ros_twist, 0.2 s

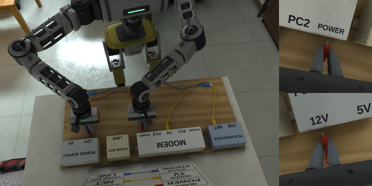R 490 -314 53, 25 -4 -97, -16 -99 0, 11. L 530 -92 54, 25 -4 -97, -16 -99 0, 11. Base. Camera 862 -177 942, -48 11 -87, 26 96 -2

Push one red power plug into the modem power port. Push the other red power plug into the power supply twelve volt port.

right_twist: {linear: {x: 0.006, y: -0.003, z: 0.000}, angular: {x: 0.00, y: 0.00, z: 0.00}}
right_gripper: {position: 0.000}
left_twist: {linear: {x: 0.016, y: 0.001, z: -0.001}, angular: {x: 0.00, y: 0.00, z: 0.00}}
left_gripper: {position: 0.000}
cmd_vel: {linear: {x: 0.000, y: 0.000}, angular: {z: 0.00}}
